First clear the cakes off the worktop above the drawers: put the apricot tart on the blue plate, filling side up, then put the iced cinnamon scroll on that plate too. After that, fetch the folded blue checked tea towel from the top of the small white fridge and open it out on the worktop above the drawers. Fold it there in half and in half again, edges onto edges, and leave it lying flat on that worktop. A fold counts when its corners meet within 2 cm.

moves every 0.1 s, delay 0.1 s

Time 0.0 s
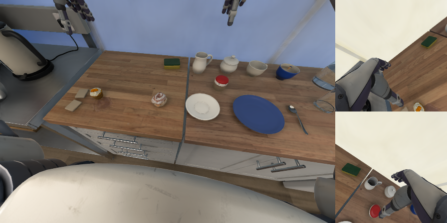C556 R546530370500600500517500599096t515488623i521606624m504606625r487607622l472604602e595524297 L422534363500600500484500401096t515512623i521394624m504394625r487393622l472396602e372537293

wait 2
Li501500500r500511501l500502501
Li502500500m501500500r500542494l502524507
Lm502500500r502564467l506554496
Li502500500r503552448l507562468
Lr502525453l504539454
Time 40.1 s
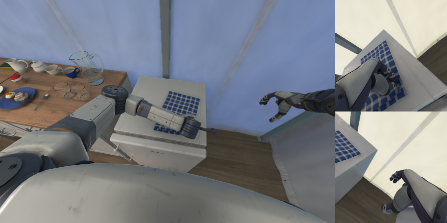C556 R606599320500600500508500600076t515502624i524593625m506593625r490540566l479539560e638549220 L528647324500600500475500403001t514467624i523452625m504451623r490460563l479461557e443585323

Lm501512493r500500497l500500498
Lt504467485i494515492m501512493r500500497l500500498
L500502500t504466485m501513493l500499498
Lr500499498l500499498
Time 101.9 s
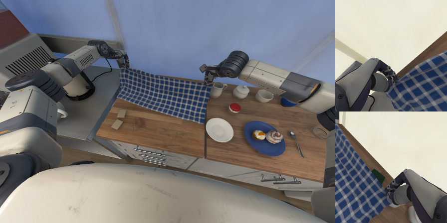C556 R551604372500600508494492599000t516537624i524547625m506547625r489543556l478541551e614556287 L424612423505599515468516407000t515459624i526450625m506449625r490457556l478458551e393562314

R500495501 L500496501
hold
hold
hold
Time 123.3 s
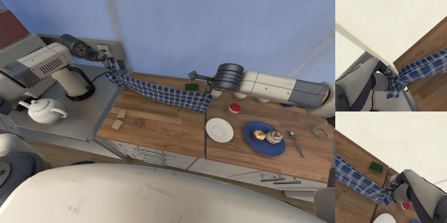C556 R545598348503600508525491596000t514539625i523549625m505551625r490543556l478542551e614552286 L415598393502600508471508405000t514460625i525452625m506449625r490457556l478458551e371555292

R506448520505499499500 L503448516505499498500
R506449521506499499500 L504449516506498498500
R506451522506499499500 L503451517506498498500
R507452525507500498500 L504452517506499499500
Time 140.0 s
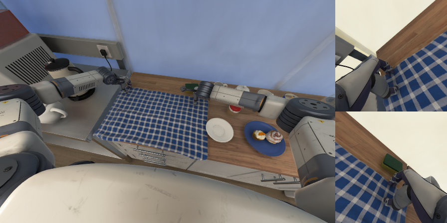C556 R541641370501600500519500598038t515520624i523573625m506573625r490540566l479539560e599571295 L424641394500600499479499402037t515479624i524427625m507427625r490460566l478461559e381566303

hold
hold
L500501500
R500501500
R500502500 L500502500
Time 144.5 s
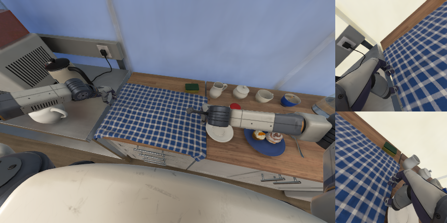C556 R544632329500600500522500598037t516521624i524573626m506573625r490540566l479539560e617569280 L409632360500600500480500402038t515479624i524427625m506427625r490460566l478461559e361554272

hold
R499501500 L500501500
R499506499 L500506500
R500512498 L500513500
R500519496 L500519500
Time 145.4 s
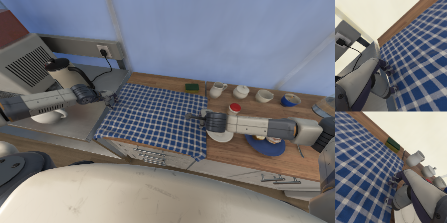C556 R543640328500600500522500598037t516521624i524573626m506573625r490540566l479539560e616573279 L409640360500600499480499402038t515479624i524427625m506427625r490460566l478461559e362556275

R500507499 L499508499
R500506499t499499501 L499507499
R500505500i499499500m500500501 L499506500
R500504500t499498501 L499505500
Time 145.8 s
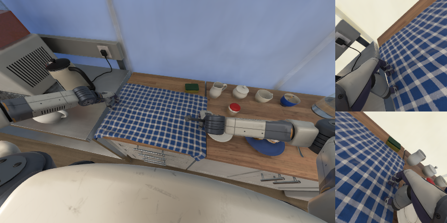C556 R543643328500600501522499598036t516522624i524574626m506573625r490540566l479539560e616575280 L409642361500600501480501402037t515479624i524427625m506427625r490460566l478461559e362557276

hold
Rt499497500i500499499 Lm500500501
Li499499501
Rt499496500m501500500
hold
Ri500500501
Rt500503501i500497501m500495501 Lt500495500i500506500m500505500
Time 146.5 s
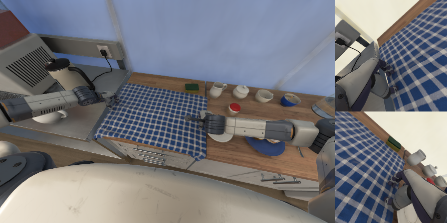C556 R543642327500600500522500598036t515521624i523572625m507573625r490540566l479539560e616575279 L409642361500600501480501402037t515479624i523428626m506428625r490460566l478461559e362557276

R500503500 L499504500
Rt500504500i500495500 Li500506500m500505500
Rt500506500i500494500m500494500 Lt500496500i500507500m500505500
Rt500506500i500494500m500494500 Lt500496500i500506500m500505500
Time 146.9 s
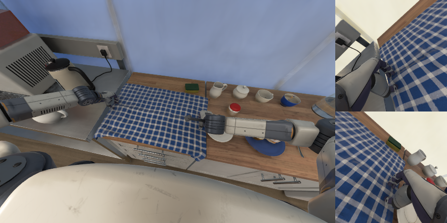C556 R543642327500600500522500598030t515523625i523568626m507568626r490540566l479539560e616574279 L409642361500600501480501402027t515475624i523433626m506433625r490460566l478461559e362557275

R501503500t500505500i500494500m500495500 Lt500496500i500507500m500505500
Rt500506500i500494500m500495500 Lt500496500i500507500m500505500
Rt500506500i500494500m500495500 Lt500496500i500506500m500505500
Rt500506500i500494500m500495500 Lt500496500i500507500m500505500
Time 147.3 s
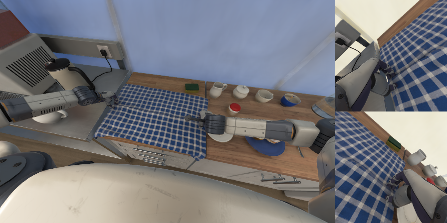C556 R543642327500600500522500598019t515528625i523562626m507562625r490540566l479539560e616574279 L409642361500600501480501402018t515471624i524440626m506438625r490460566l478461559e362557276

R501503501t500507500i500494500m500495500 Lt500495500i500507500m500505500
Rt500507500i500494500m500495500 L499504499t500495500i500507499m500505500
R501502501t500507500i500493500m500495500 Lt500495500i500507499m500506500
Rt501507499i500493499m500494500 Lt500495500i500506499m500506500
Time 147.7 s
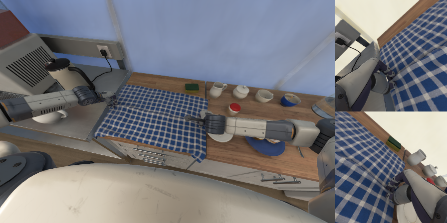C556 R543642327500600500522500598004t514535625i524554626m507555626r490540566l479539560e616574279 L409642361500600500480500402004t515465624i524449626m506445625r490460566l478461559e362557275

R500503501t501508499i500493498m500494499 Lt500495500m500505500
Rt501509499m500494499 Lt499499500m500506500
Rt501511497i498495498m499496498 Lt501486496i497507498m499506497r500500499
Rt503524491i496489496m498490495r500500497l501500498 Lt502473489i495513494m498512493r500500497l501500498
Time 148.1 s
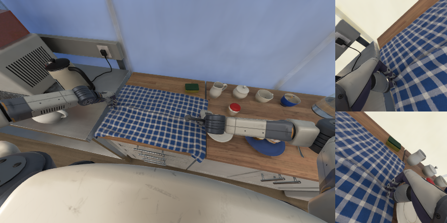C556 R543642327500600500522500598000t515537626i525550626m507551626r490540566l479539560e616574279 L409642361500600500480500402000t515466625i525451625m507450626r490460566l478461559e362557276

Rt504535483i494484493m497484490l501500497 Lt504463483i493517492m498516490
Rt505537482i494482492m498483490r500500497 Li494518491r500500497l501499497
Rr500500497l501500497 Lr500500497
Rr500500497 L500504500i493517492l500500498
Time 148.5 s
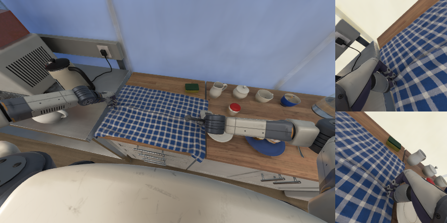C556 R543642327500600500522500598000t515538625i524548625m507551626r490540563l479539557e616574279 L409642360500600500480500402000t516464625i525451625m506451626r490460562l479460557e362557275

Rl501500498 Lr500500497l500500498
Rt505537482r500500497l500500498 Li493518491l500500498
Rl500500498 Lr500499497l500499498
R501499500r500501497l500500498 L499501498l500499498
R501491500l500501498 L499493494500499500500r499499498l500499498
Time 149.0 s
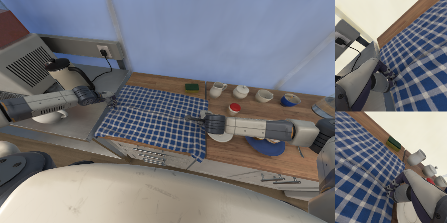C556 R543642327500600500522500598000t515539625i524548625m506551626r491540559l479539554e616574279 L409642360500600500480500402000t516464625i525450626m506451626r491460559l479460554e362557275

R501480501500499500500 L498481489500498500500r499499498l500499498
R500468500500497500500r499501499 L497468484500498500500
R500462499500497500500r499501499l500501499 L496461481500498500500r500499499
R500459499500497500500 L496460479500498500500r500498499
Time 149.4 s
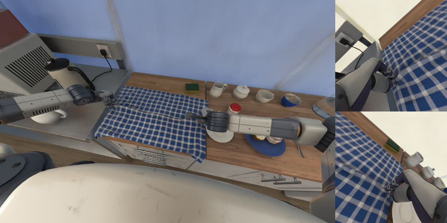C556 R543635327500600500520500598000t515539625i524548625m506551626r490541557l479540552e617571278 L408635356500600500482500402000t516464625i526451625m506450626r490458556l478458551e361554270

R500460499500497500500r500501499l500501499 L496460481500498500500
R500458500r500501499l500501499 L496459483i492517492
R499457499500498500500 L497457486499499500500
R500456497 L498456490
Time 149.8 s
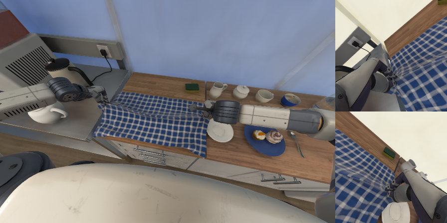C556 R543619327500600500516500599000t515539625i524548625m506551626r490542556l478541551e620562278 L407619348500600500484500401000t516464625i526451625m506450626r490457556l478458551e358547259

R500456496r500501500 L498456493500499500500t503464483
R500456496 L498456495
R500456496 L498456496
R500455495 L499456497
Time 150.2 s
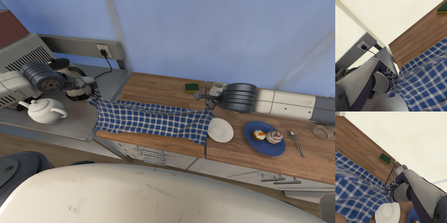C556 R543602325500600500515500599000t515539625i524548625m506551626r490543556l478542551e621554279 L406602345499600500486500401000t516464625i526452625m506450626r490457556l478458551e357544252

R500455495 L499456498e500502499
R500455497 L499455499e500504502
R499459503501500499500 L499458507501501499500e501504510
R499469516503501499500 L499469523503502499500e502505522
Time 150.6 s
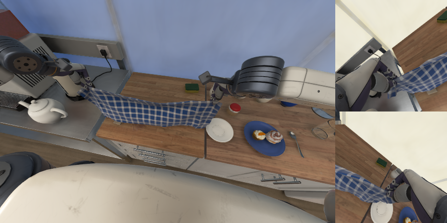C556 R543584323500600500515500599000t515539625i524548625m506551626r490543556l478542551e621544279 L405584344500600500486500401000t516464625i526452625m506450626r490457556l478458551e357544251

R499480529505502499500 L500480540505502498500
R499490538506503499500 L501491550506502499500
R499496541506503498500 L502496555506503499500
R499499541507503498500 L503499555507503498500
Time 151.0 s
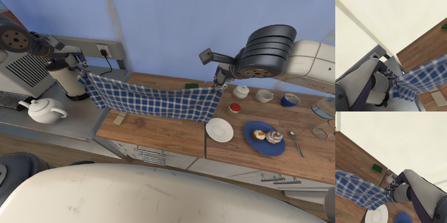C556 R543574333501600506518494598000t515539625i524548625m506551626r490543556l478542551e618540282 L405574357502600506483506402000t516464625i526452625m506450626r490457556l478458551e358546262

R499499540507503499500 L502499554507503498500
R498498539508503499500 L502499553508503498500
R499499539507503498500 L502498554508503499500i492516492
R499499541508503498500 L501499555508502499500e516504535
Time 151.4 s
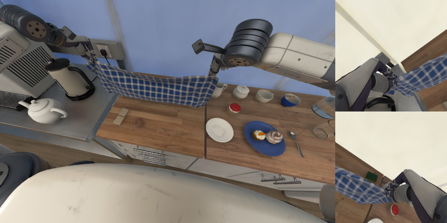C556 R543573347503599513521486597000t515539625i524548625m506551626r490543556l478542551e613541288 L406574376504599513479513403000t516464625i526452625m506450626r490457556l478458551e363550277

R499499541507503498500 L501499555508502499500e519505535
R498499540507503499500 L502498554508502498500e521505535
R499498539507503499500 L502499552508503498500
R499499537507503499500 L501498550507503499500
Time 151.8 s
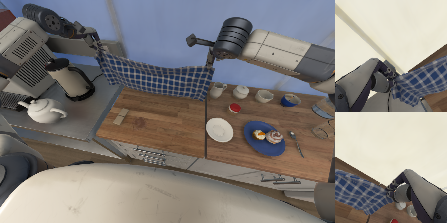C556 R542573366507597523525476594000t515539626i524548625m506551626r490543556l478542551e607541293 L407573401507597523476524406000t516464625i526451625m506450626r490457556l478458551e370552292

R499499532507502498500 L501499544506502499500
R499499525505501499500 L501499534505501499500
R500499516504501499500 L501499522504501499500
R500499507 L500499510
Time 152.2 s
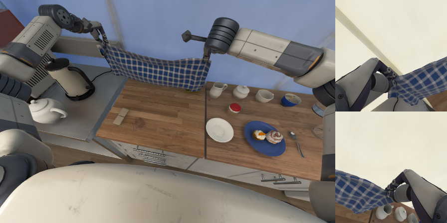C556 R541572379510595531527468591000t515539626i524548625m506550626r490543556l478542551e601542297 L407573418510595530473532409000t516464625i526451625m506450626r490457556l478458551e380554304

hold
R500499499
hold
L500500500
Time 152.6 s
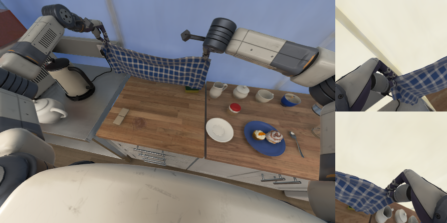C556 R541572381510594533527466590000t515539626i524548625m506550626r490543556l478542551e600542298 L407573421510594532473534410000t516464625i526451625m506450626r490457556l478458551e382555306

hold
hold
hold
hold
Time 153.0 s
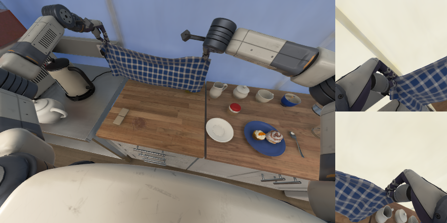C556 R541572381510594533527466590000t515539626i524548625m506550626r490543556l478542551e600542298 L407573421510594532473534410000t516464625i526451625m506450626r490457556l478458551e382554306

hold
hold
hold
hold
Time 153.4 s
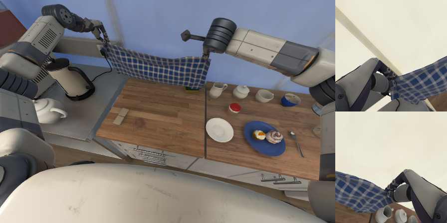C556 R541572381510594533527466590000t515539626i524548625m506550626r490543556l478542551e600542298 L407573421510594532473534410000t516464625i526451625m506450626r490457556l478458551e382554306

hold
hold
hold
hold
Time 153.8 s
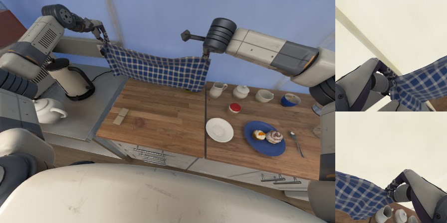C556 R541572381510594533527466590000t515539626i524548625m506550626r490543556l478542551e600542298 L407573421510594532473534410000t516464625i526451625m506450626r490457556l478458551e382554306

hold
hold
hold
hold
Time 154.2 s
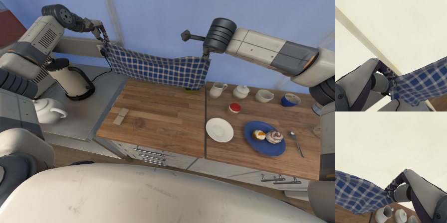C556 R541572381510594533527466590000t515539626i524548625m506550626r490543556l478542551e600542298 L407573421510594532473534410000t516464625i526451625m506450626r490457556l478458551e382554306

hold
hold
hold
hold
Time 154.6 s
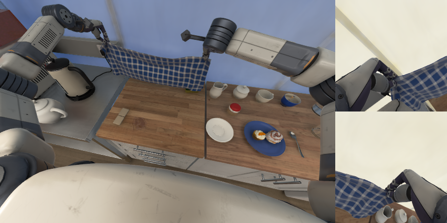C556 R541572381510594533527466590000t515539626i524548625m506550626r490543556l478542551e600542298 L407573421510594532473534410000t516464625i526451625m506450626r490457556l478458551e382554306

hold
hold
hold
hold
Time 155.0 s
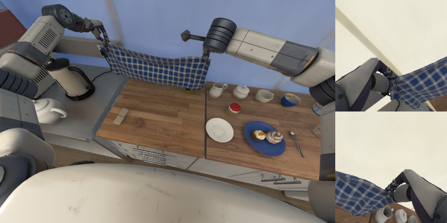C556 R541572381510594533527466590000t515539626i524548625m506550626r490543556l478542551e600542298 L407573421510594532473534410000t516464625i526451625m506450626r490457556l478458551e382554306

hold
hold
hold
hold
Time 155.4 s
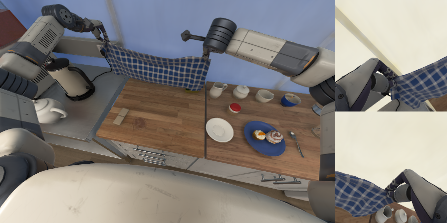C556 R541572381510594533527466590000t515539626i524548625m506550626r490543556l478542551e600542298 L407573421510594532473534410000t516464625i526451625m506450626r490457556l478458551e382554306

hold
hold
hold
hold
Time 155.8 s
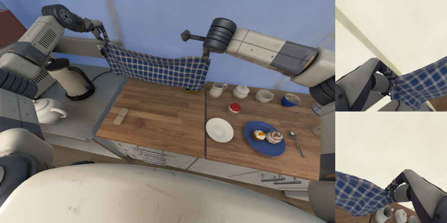C556 R541572381510594533527466590000t515539626i524548625m506550626r490543556l478542551e600542298 L407573421510594532473534410000t516464625i526451625m506450626r490457556l478458551e382554306

hold
hold
hold
hold
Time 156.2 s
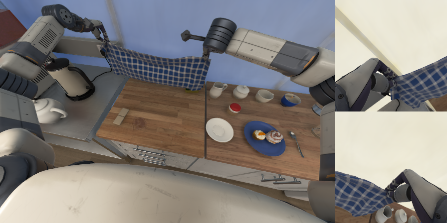C556 R541572381510594533527466590000t515539626i524548625m506550626r490543556l478542551e600542298 L407573421510594532473534410000t516464625i526451625m506450626r490457556l478458551e382554306

hold
hold
hold
hold
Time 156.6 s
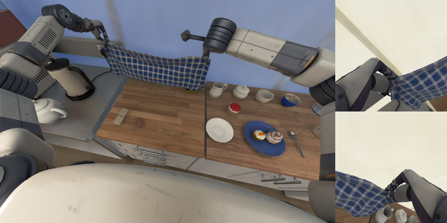C556 R541572381510594533527466590000t515539626i524548625m506550626r490543556l478542551e600542298 L407573421510594532473534410000t516464625i526451625m506450626r490457556l478458551e382554306

hold
hold
R503502506500501500500 L504502509
R507506511 L509506517500501500500
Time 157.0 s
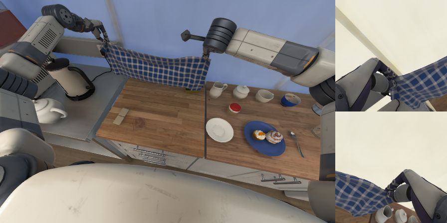C556 R541572381510594533527466590000t515539626i524548625m506550626r490543556l478542551e600542298 L407573421510594532473534410000t516464625i526451625m506450626r490457556l478458551e382554306

R509513514500502500500 L512513522500502500500
R509521512 L511520520
R503528501 L505527508501501501500
R498532490500501500500 L499532494
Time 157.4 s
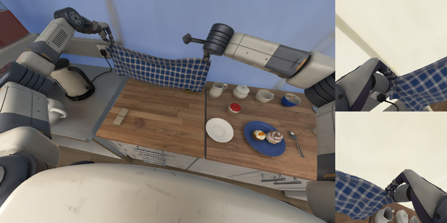C556 R544578386511594532529466589000t515539626i524548625m506550626r490543556l478542551e600544298 L411578429511594532471533410000t516464625i526451625m506450626r490457556l478458551e389556312

R493534482 L493535483e481512483
R492534480 L492535479500500500500
R493535478499500500500 L492535477499500500500
R493534476499500501500 L493534476498500500500
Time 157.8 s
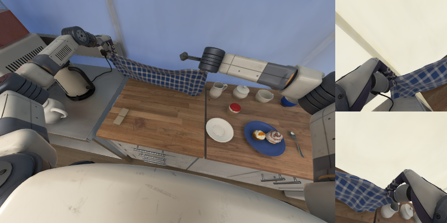C556 R543590380511594532530466589000t515539626i524548625m506550626r490543556l478542551e601551298 L410590425510594533471534411000t516464625i526451625m506450626r490457556l478458551e384561307

R491532474498500501500 L491532474498500500500
R490531471497500501500 L490530471498500501500
R489529469497500501500 L489529468497500501500
R489529468497500501500 L489529468
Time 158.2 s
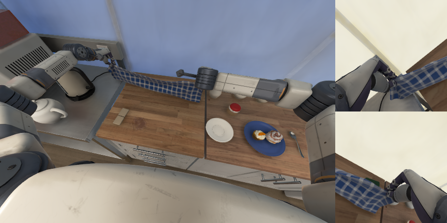C556 R539604368510595530530469590000t515539626i524548625m506550626r490543556l478542551e602557296 L406605412509595530471531410000t516464625i526451625m506450626r490457556l478458551e376564298

R489529469 L489529469498500500500
R490529470498500500500 L489529469498500500500
R490529470498500500500 L490529470498501501500
R490528471 L490528471
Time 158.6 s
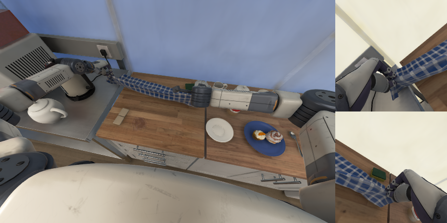C556 R535616356509596527530471591000t515539626i524548625m506550626r490543556l478542551e602563295 L402616400509596527470529409000t516464625i526451625m506450626r490457556l478458551e370564288

R490528472e493507503 L491528472499500500500
R490529473499500500500e490497508 L491528472
R491528474e487492511 L491529473
R490528473e485493512 L490529473
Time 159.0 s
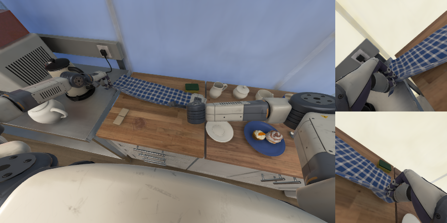C556 R531627345509596526530472591000t515539626i524548625m506550626r490543556l478542551e599567297 L398627389508596526470528409000t516464625i526451625m506450626r490457556l478458551e365563280

R491524474e482492513 L491524475
R492520475e483496511 L492520475
R492516477e484499509 L492516476
R493511479e484499508 L493512479
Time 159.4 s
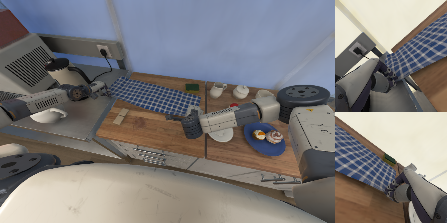C556 R528636334509596526530473591000t515539626i524548625m506550626r490543556l478542551e593564301 L395637379509596526470528409000t516464625i526451625m506450626r490457556l478458551e363561274

R494509481e487501506 L494509481
R495507484e492505503 L495507484
R496505490e495506501 L496508488
Re498502501
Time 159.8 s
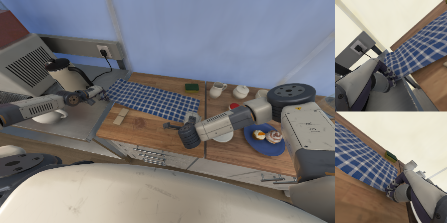C556 R525640328509596526530473591000t515539626i524548625m506550626r490543556l478542551e588565304 L392639372509596527470529409000t516464625i526451625m506450626r490457556l478458551e361558271

hold
hold
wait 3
R499500502
hold
